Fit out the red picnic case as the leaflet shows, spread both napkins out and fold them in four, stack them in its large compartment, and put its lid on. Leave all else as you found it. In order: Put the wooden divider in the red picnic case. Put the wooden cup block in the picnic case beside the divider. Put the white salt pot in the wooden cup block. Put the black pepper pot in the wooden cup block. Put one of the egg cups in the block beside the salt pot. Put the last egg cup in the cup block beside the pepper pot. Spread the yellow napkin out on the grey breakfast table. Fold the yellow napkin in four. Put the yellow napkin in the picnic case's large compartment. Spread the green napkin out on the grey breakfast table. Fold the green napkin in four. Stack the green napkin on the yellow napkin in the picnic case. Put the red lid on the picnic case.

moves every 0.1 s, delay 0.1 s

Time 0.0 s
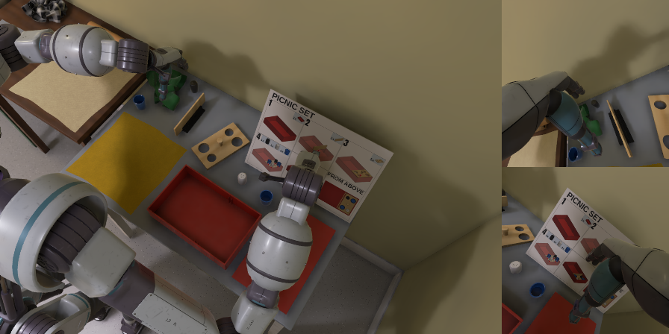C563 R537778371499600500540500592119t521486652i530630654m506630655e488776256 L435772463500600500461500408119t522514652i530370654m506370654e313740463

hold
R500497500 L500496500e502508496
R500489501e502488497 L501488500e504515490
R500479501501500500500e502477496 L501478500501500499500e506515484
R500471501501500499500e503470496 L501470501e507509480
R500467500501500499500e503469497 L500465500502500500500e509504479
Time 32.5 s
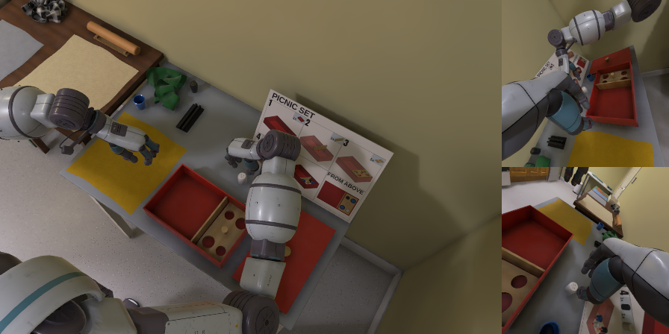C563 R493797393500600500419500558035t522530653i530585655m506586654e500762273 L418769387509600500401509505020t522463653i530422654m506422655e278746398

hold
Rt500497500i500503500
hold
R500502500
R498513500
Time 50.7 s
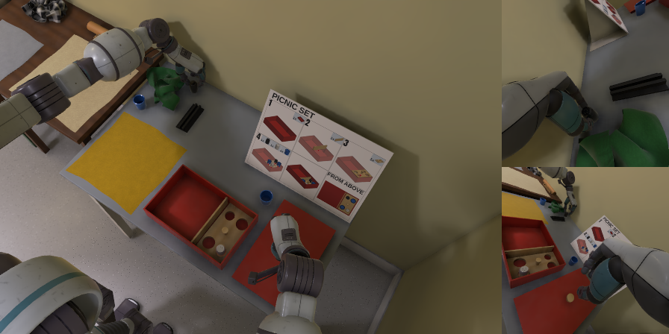C563 R520769322500600508498492600032t521532653i530584654m505584655e497729183 L445813492500600500401500516012t522465653i523419655m509446587e353735414

L500463499i501509498m500500496
L500450496m500500496
L504453484i501508498m500500496
L510466466499497500500m500499497
L514486449499495500500
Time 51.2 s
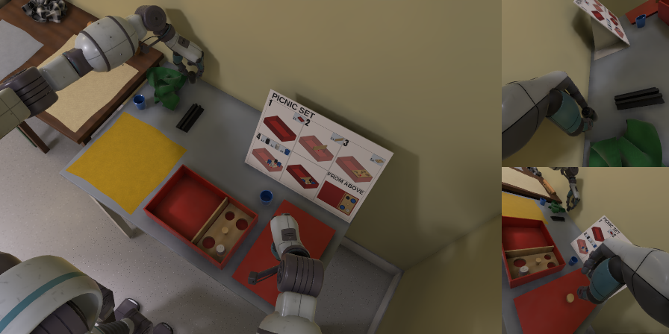C563 R520769322500600508498492600032t521532653i530584654m505584655e497729183 L446794488500600501401500516012t521465653i523419654m509446580e341734417

L515496441499495500500e468520493
L516498440499495500500e474517492
L517499440499495500500e481515492
L517501440499495499500t501491498m500499499
L517501440499495499500
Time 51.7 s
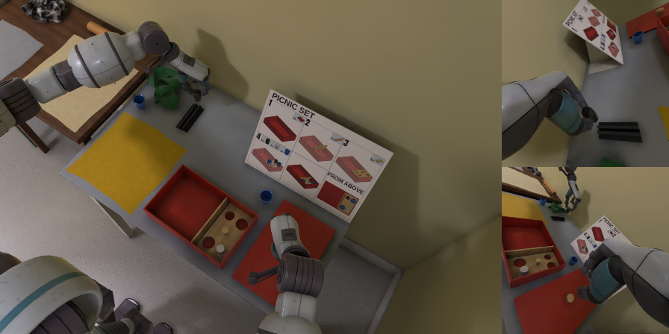C563 R520769322500600508498492600032t521532653i530584654m505584655e497730183 L454791460500600501400499506012t521465653i523419654m509445579e328743413

L516500441499495499500
L516500441499495500500
L516500441499495500500
L517500441499495500500
L517500441500495500500
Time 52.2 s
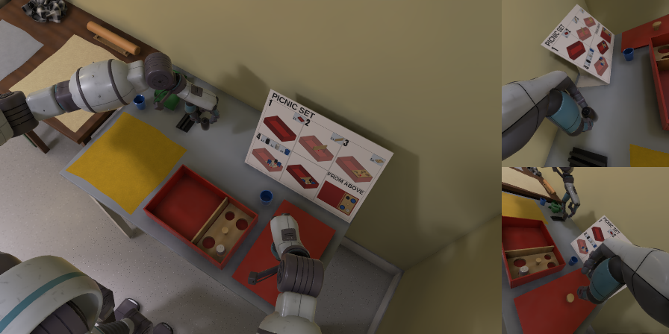C563 R520769322500600508498492600032t521532653i530584654m505584655e497729183 L463792431500600500400500497013t521465653i523419654m509444579e327751407

L516500441500495500500
L516500441500495500500
L516499441499495500500
L516500441499495500500
L516500442500495500500e520516482
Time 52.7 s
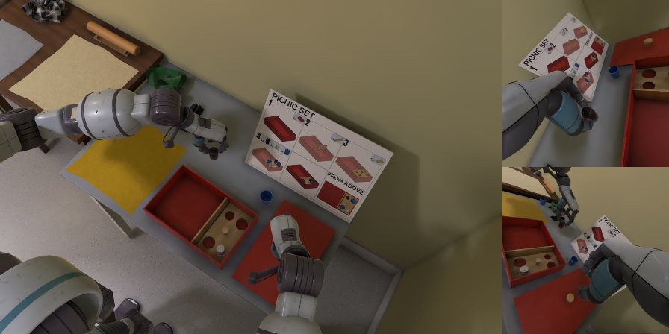C563 R520769322500600508498492600032t521532653i530584654m505584655e497729183 L471792401500600500401500488013t521465653i523419654m509444579e334760399

L517499442500495500500e523516481
L517500441500495500500e525516478
L516501441500495500500e527518475
L516499441500495500500e528516474
L513504451500496500500
